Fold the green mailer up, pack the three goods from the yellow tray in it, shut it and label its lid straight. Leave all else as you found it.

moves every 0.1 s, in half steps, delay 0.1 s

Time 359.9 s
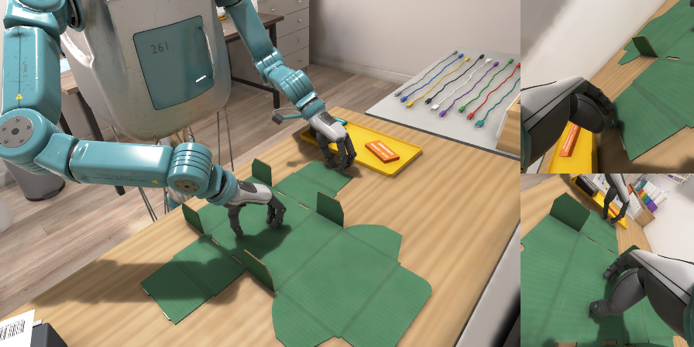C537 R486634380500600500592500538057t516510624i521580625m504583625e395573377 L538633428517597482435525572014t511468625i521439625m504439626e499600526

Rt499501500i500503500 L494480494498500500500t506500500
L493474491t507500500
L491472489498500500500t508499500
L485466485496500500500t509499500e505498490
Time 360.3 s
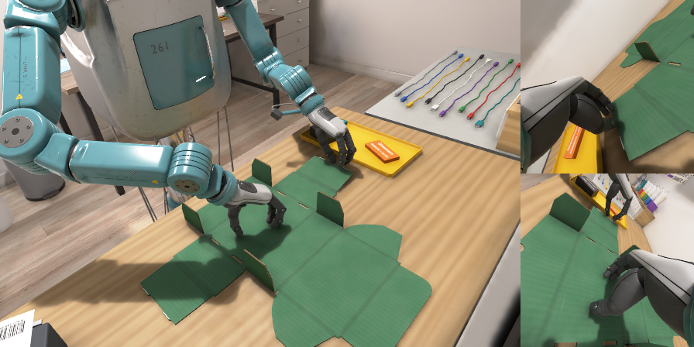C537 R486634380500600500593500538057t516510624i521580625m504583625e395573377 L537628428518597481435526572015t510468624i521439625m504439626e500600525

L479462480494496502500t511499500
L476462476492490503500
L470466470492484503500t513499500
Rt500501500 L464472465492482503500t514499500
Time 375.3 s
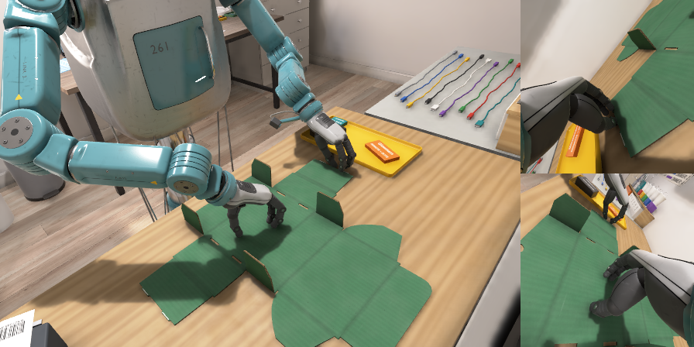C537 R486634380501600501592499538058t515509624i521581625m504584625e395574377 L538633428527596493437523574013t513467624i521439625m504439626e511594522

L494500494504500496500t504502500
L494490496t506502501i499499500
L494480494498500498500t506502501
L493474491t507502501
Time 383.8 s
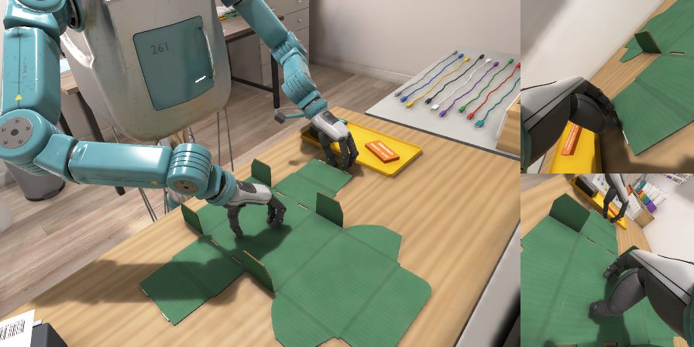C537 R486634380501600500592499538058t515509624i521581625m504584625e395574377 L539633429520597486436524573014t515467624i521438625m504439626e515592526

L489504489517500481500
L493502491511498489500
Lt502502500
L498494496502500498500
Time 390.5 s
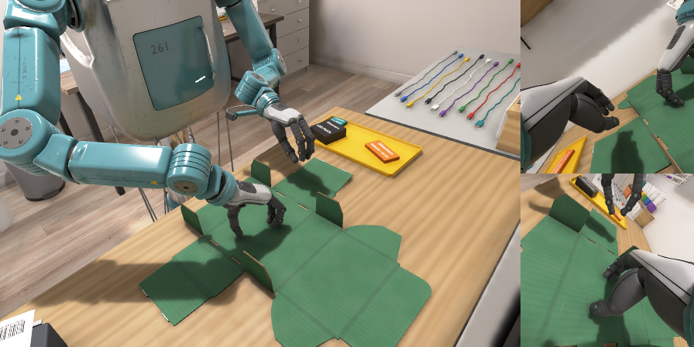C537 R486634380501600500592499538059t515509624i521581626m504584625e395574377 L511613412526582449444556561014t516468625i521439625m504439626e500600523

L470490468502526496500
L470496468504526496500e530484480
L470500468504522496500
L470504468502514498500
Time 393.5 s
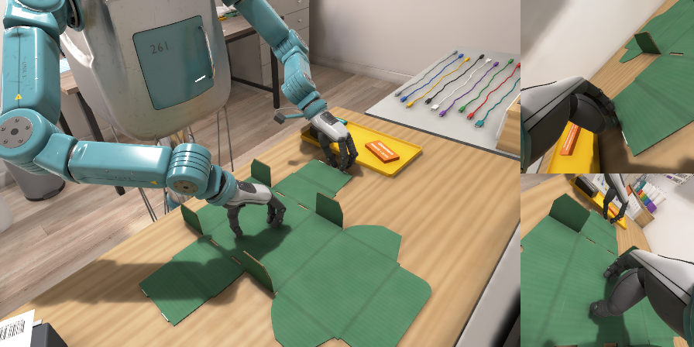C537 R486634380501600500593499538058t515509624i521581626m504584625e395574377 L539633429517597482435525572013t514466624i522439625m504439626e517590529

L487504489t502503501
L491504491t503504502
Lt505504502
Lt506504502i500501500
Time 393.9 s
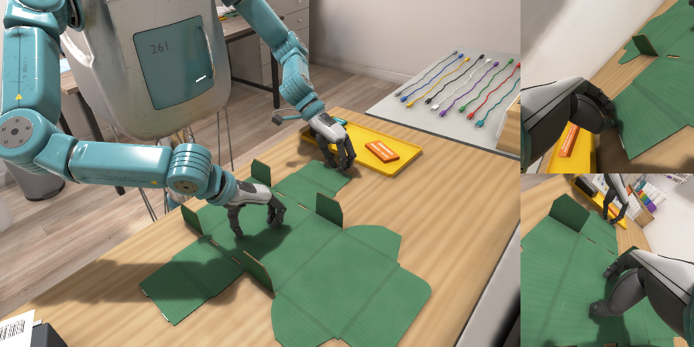C537 R486634380501600500592499538059t515509624i521581626m504584625e395574377 L538633428517597482435525572013t511466624i521438625m504439626e516590527

Lt507504501
Lt507504501
Lt508505501
Lt508505501
L494498496t509505501
L492490495
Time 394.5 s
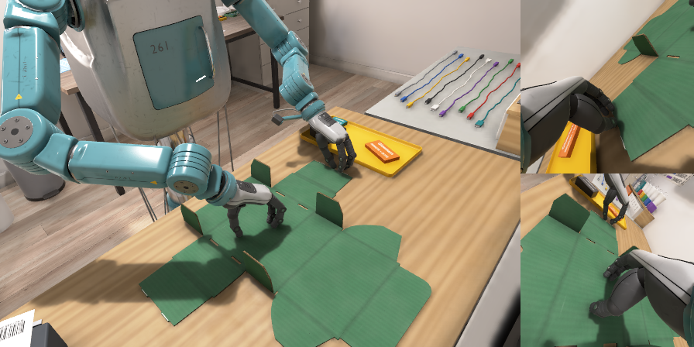C537 R486634380501600501592499538059t515509624i521581625m504584625e395574377 L538633428517597482435525572014t513468624i521439625m504439626e516590527

L490484493498500500500t509504501
L489482491
L489482491t510502501
L489482491498500502500
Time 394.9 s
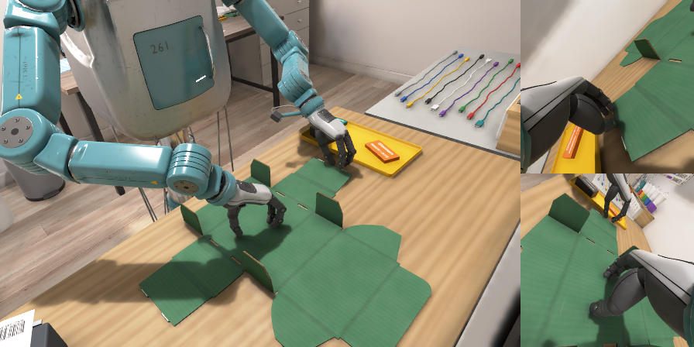C537 R486634380501600500592499538059t515509624i521581625m504584625e395574377 L537630428518597482435525572016t513470625i521439625m504439626e517590527

L489488491t511500501
hold
Lt512500500
Lt512499500
L491498491t513499499
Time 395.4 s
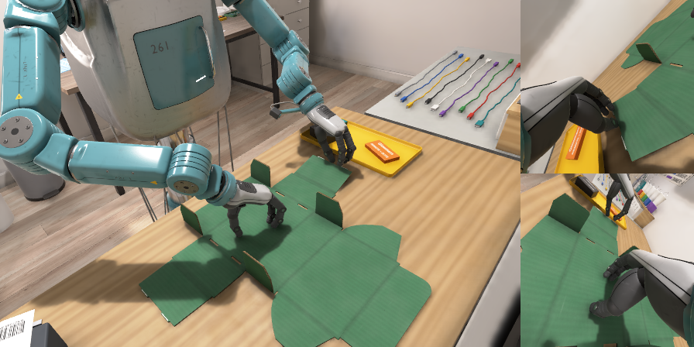C537 R486634380501600500592499538059t515509624i521581625m504584625e395574377 L537628428518597482435526571016t513470625i521439625m504439626e517590527

L489490489
L487482487496500502500t514499499
L483478483494498502500t514498500
L479478480494496502500
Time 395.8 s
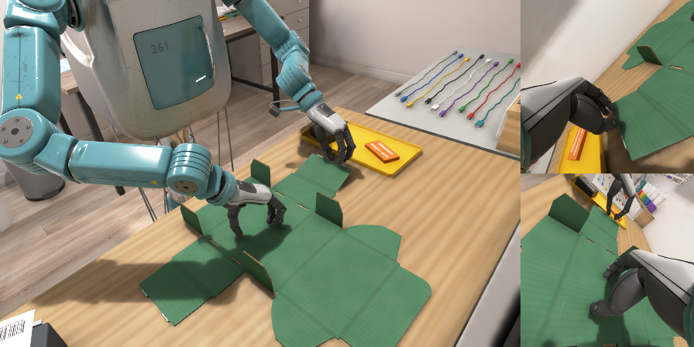C537 R486634380501600500592499538059t515509624i521581625m504584625e395574377 L537625427519596481435526571016t513470624i521439625m504439626e517590526

L481480481494494502500t507498500
L489480487496492502500t493499500
L495488492498492502500t490500500
L498496496t492500500
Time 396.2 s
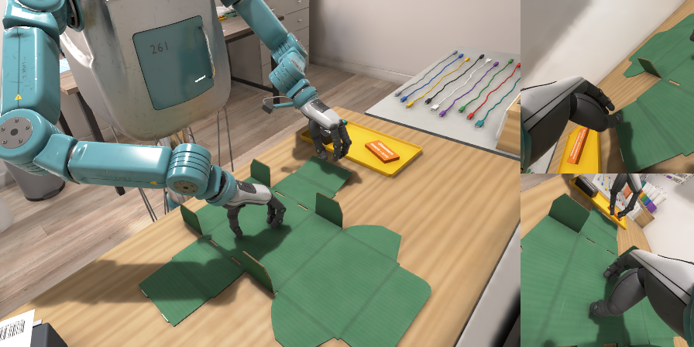C537 R486634380501600500592499538059t515509624i521581626m504584625e395574377 L533621424518596479431528567014t521467624i521439625m504439626e515592523

hold
hold
L516504525494498502500
L528506550487496507500e513488569
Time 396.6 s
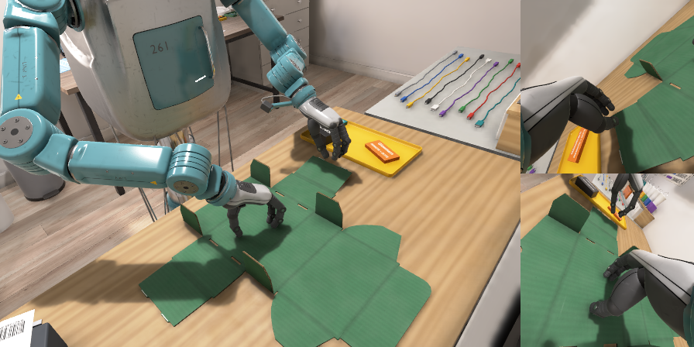C537 R486634380501600501592499538059t515509624i521581626m504584625e395574377 L533621424518596478430528566014t516467624i521439625m504439626e515592525

L524510556477492514500
L511514547469488518500
L501518540464488519500
L497524536464488519500
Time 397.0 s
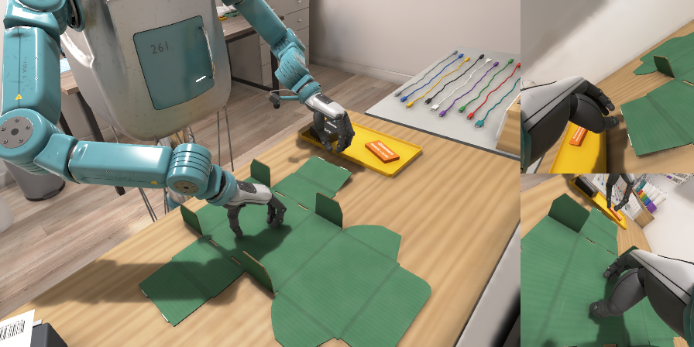C537 R486634380501600501592499538059t515509624i521581626m504584625e395574377 L536623434510592462423532555014t516467624i521439625m504439626e513591542

L496540526471490516500
L495554516481492511500
L498548506490496505500
L500530500
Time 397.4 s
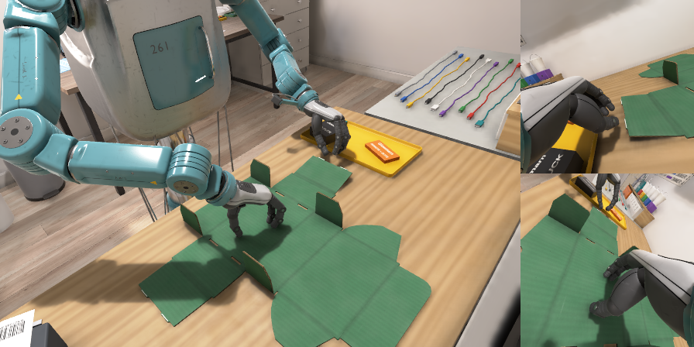C537 R486634380501600501592499538059t515509624i521581626m504584625e395574377 L535631439504584446416533544014t516467624i521439625m504439626e504594549

L500514498
hold
Lt499501500
L500504498t499502500
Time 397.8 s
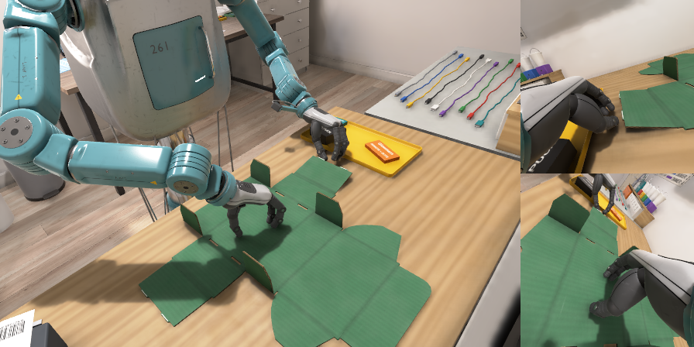C537 R486634380501600501592499538059t515509624i521581626m504584625e395574377 L535633439504583445416533544013t516466624i521439625m504439626e503595548

hold
L495504492t498502501
L489504485t498503501e499504488
L485504483
L485500483
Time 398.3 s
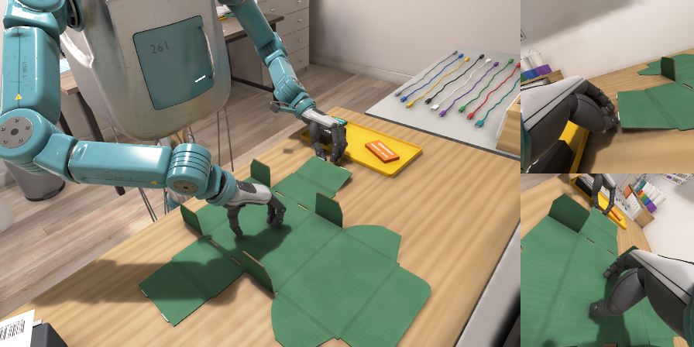C537 R486634380501600501592499538059t515509624i521581625m504584625e395573377 L533633437504583445416533544012t514465624i521439625m504439626e502595547

L487484485t500505501
L485466485
L479458480502500500500t503505501
L478460476504500498500t504505501
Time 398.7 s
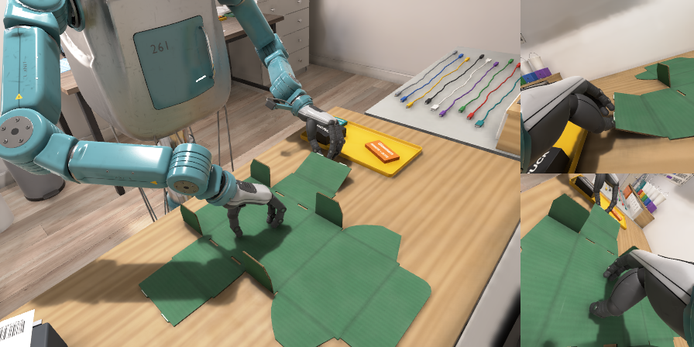C537 R486634380501600501592499538059t515509624i521581625m504584625e395574377 L530627434504584445416533544014t512468624i521439625m504439626e503596545

L474462470508502495500t504504501
L472466466511504491500t504502501
L469472462513504489500i499500500e504510450
L469476460513502487500t503500500e500512446
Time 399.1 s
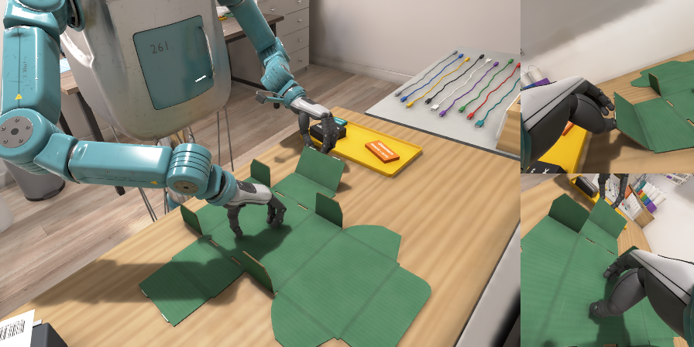C537 R486634380501600500592499538059t515509624i521581625m504584625e395574377 L525620428509587451419535547018t515471625i521439625m504439626e503597537

L467482457511502487500t503498500e492512443
L469488460511502489500
L480496474t502498500i501500500
L493498489t502498499
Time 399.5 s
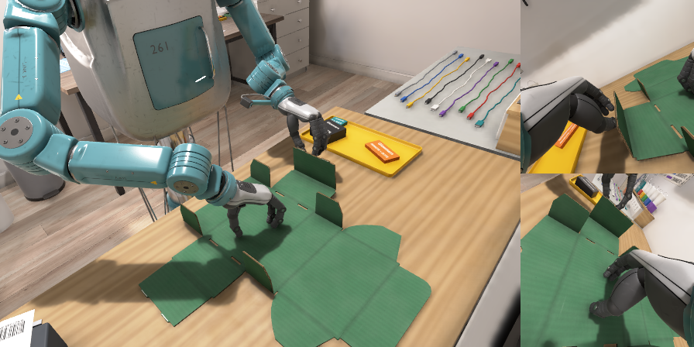C537 R486634380501600501592499538059t515509624i521581625m504584625e395574377 L519617422515589457422538551016t516470625i521439625m504439626e502600527

Lt501498499
hold
Lt501499500
L502504498500500498500t501499500
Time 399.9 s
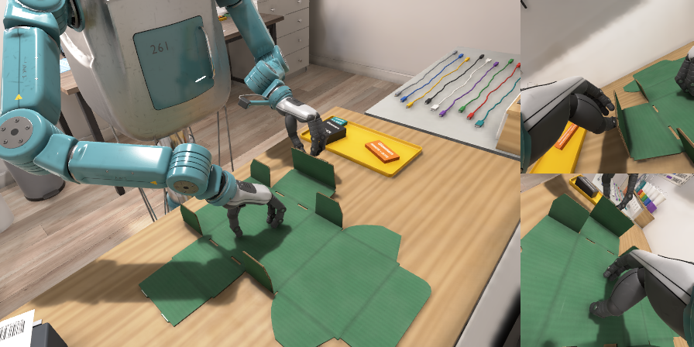C537 R486634380501600501592499538059t515509624i521581625m504584625e395574377 L519617422515589457422538551014t516468624i521439625m504439626e502600526

L508518503500504494500
L516536507499508490500
L518548507499508490500
L512552505499506492500
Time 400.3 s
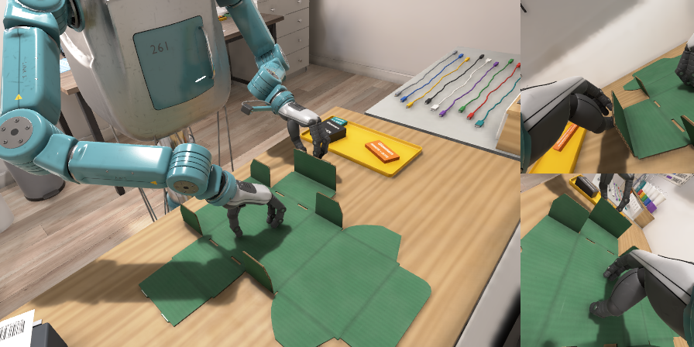C537 R486634380501600500592499538059t515509624i521581625m504584625e395574377 L522623423518588456427542554013t516467624i521439625m504439626e502599530

L504552500
L500552498t499500500
L496536494t499501500e492504495
L495516492
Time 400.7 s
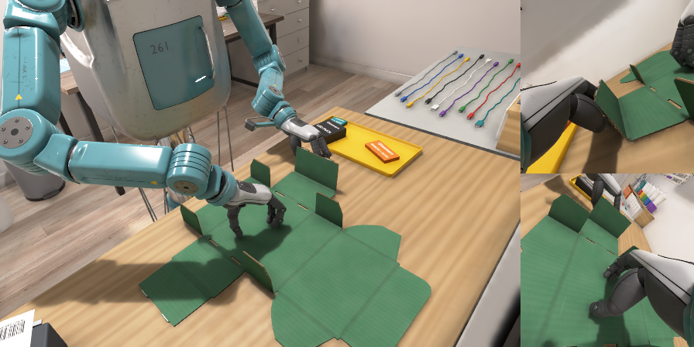C537 R486634380501600501592499538059t515509624i521581625m504584625e395574377 L522633423519587455429544554013t516467624i521439625m504439626e499600531

Lt499501500
hold
L496496496500502498500
L494486494i500499500
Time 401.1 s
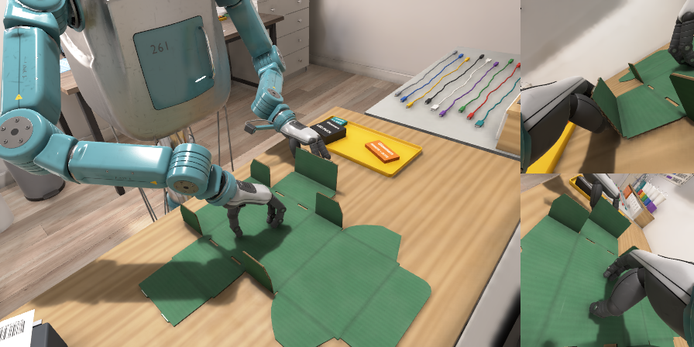C537 R486634380501600500592499538059t515509624i521581625m504584625e395574377 L522633422520587455429545554013t515467624i521439625m504439626e499600531

L494478494498504496500
L494476494
L493476491498502496500
L493476489498502496500
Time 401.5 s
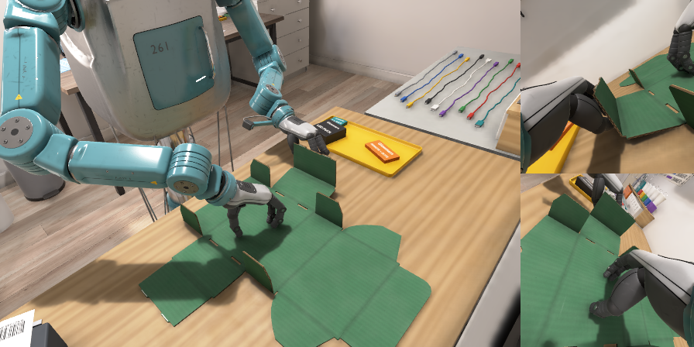C537 R486634380501600501592499538059t515509624i521581625m504584625e395574377 L521628422522586454431547555014t515468624i521438625m504439626e500600531

L489470487498504494500
L483464485499504492500
L479462480499504492500i500500501
L478464476499504492500
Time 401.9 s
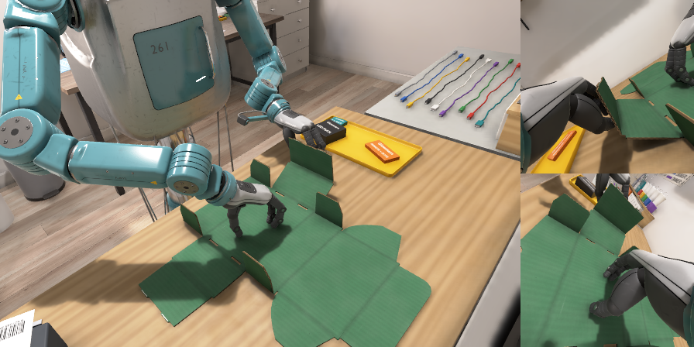C537 R486634380501600501592499538059t515509624i521581625m504584625e395574377 L518621419525584452435551556015t515468624i521438626m504439626e499601528

L476468476496504494500i500501500e500500478
L474470474496506494500
L474476472498510494500i500501500
L472480470500516494500
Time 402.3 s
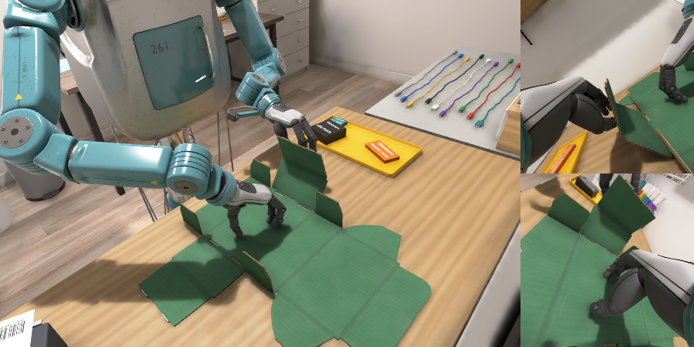C537 R486634380501600501592499538059t515509624i521581625m504584625e395574377 L512615414527582449440555558014t514468624i521439626m504439626e499601524

L472486470502522494500
L470490470504526494500t502500501
L470494468504526496500
L470498468502524496500
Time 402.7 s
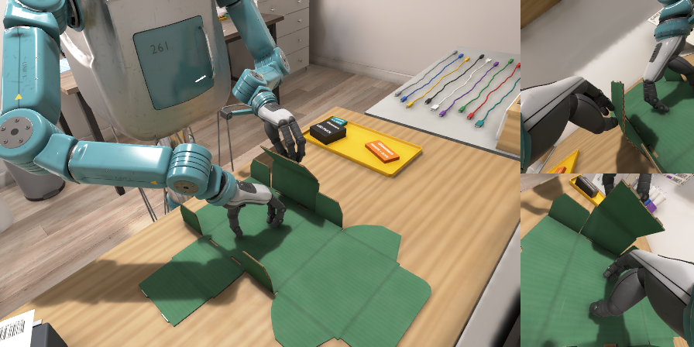C537 R486634380501600501592499538059t515509624i521581625m504584625e395574377 L505612407521582447454556569014t514468625i521439626m504439626e503599519

L470504468502516498500t502500500i500500499
L470508468e492502469
L480506476e492502477
L493502489t502500500
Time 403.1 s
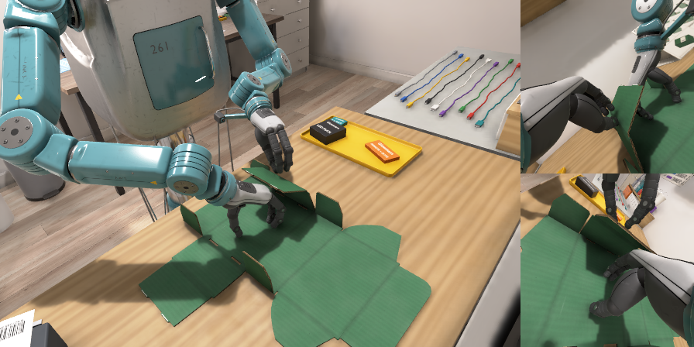C537 R486634380501600501592499538059t515509624i521581625m504584625e395574377 L499613401519583447459556572014t515468625i521439625m504439626e502599514

hold
hold
L509498517508522501500
L517494537514546501500t502501499i500498500m500499499
